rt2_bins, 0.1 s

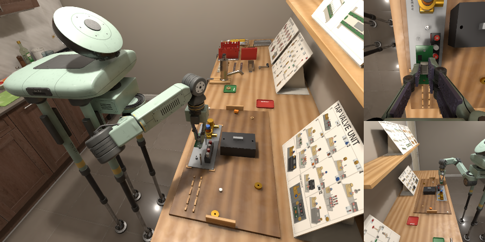R 556 -66 147, 1 -1 -100, 100 -1 1, 15. Base. Camera 723 -694 727, -28 75 -60, 96 26 -12

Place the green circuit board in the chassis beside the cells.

0 125 131 116 128 128 128 234 128 128 128
